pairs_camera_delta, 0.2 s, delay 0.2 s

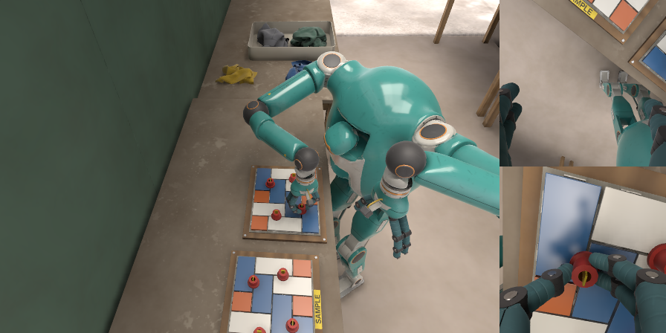R 183 141 1166, 6 69 72, -98 17 -8, 16, tips 0 -17 145, 12 14 145, -12 18 146. L 315 149 821, 5 69 72, -46 -62 63, 126, tips 0 75 145, 12 -74 147, -12 -74 147. Base. Camera 995, -5 -69 -72

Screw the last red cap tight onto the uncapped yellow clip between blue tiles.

R: position x=+0 y=+2 z=-1 rotation rx=+3.0 ry=+32.6 rz=+34.1 grip=-15 thumb thumb_x=+0 thumb_y=+11 thumb_z=-4 index index_x=+0 index_y=-6 index_z=-2 middle middle_x=+0 middle_y=-11 middle_z=-3 | base forward=+0 left=+0 turn_left=+0.0
